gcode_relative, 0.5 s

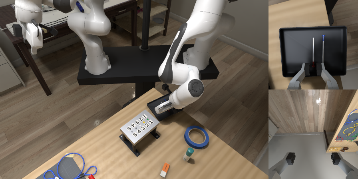R 370 -560 382, 21 -31 -93, 82 57 0, 80. L 473 61 44, -37 -17 -91, -41 91 0, 14. Camera 1019 -168 799, -67 5 -74, 7 100 0

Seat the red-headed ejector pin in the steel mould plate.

T1 G91 G1 X-0.1 Y0.0 Z0.0
T2 G91 G1 X0.3 Y0.7 Z-11.9
